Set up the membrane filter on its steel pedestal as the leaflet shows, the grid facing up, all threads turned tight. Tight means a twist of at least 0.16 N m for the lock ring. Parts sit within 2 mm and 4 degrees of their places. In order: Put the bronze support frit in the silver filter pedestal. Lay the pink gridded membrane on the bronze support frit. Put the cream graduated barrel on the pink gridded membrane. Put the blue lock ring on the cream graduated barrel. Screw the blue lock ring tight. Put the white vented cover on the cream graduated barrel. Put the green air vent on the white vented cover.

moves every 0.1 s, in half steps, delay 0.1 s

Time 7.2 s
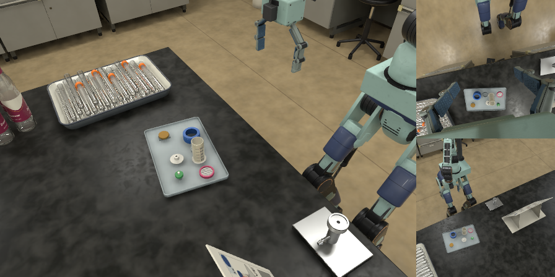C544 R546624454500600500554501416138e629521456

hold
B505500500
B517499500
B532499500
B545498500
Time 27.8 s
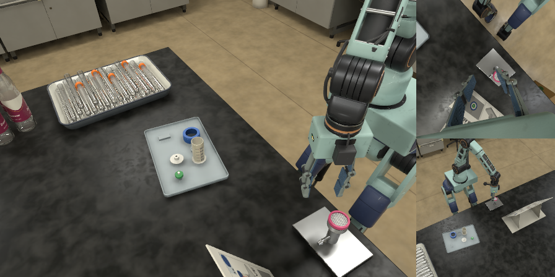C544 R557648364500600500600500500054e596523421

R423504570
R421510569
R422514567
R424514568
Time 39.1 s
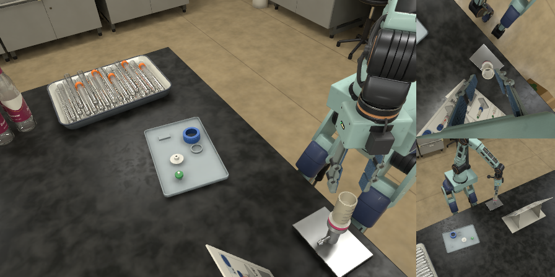C544 R568630355500600499600500504052e606521425

R442454564500480500500
R434486575503480500500
R428512579503480500500
R430528577500480500500
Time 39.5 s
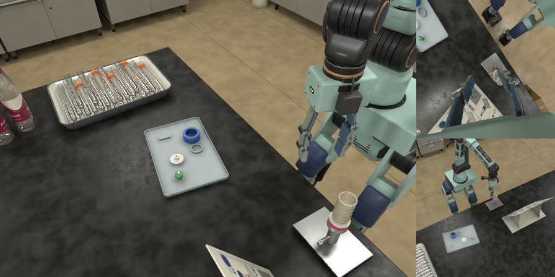C544 R553625371500600499598500519066e608520431

R434538575500480500500
R435544574502480501500
R433544573502480501500
R433544573502480501500
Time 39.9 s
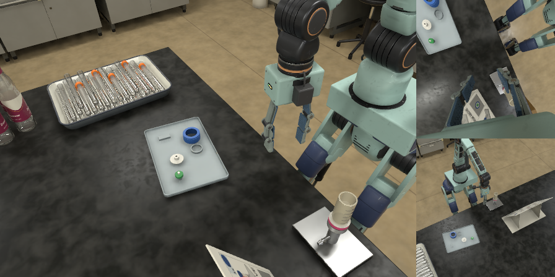C544 R538634387501600499594499534066e601521430

R435544574500482503500
R434544575500480503500
R435542574500480503500
R434542571500480503500
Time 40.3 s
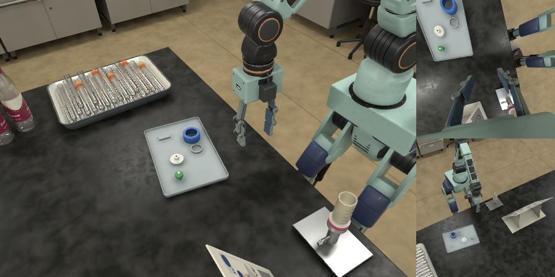C544 R523644403501600499588500548066e590523430

R433544573502480501500
R433544573502482501500
R433542573500482503500
R433542573500480503500
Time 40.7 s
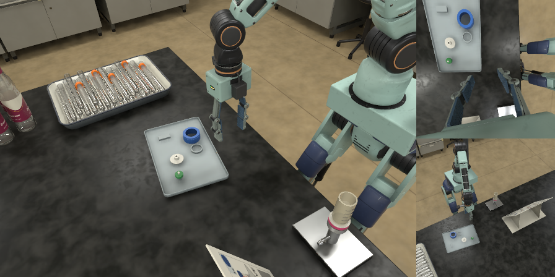C544 R508654419501600500580500560066e576529432

R432544574500480503500
R434544571500480503500
R434546571502480501500
R435548569502482501500
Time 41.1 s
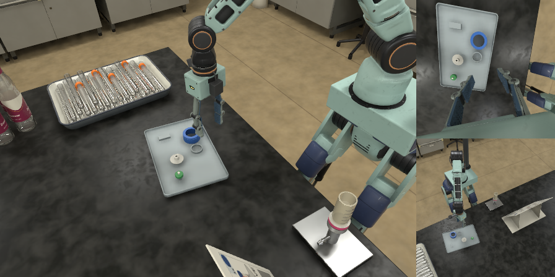C544 R493664436501600500569499572066e561538438

R441548566500482503500
R448548559500482503500
R461542541500486503500
R475534524500492503500
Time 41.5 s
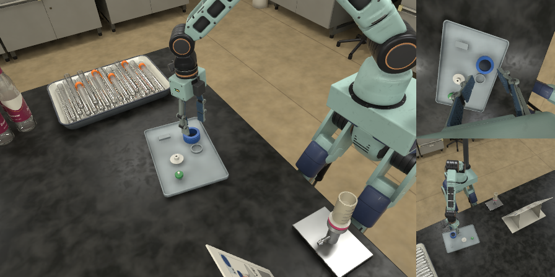C544 R482675448501600500559499581066e550549445

R490518510
hold
hold
R498500499500500500500
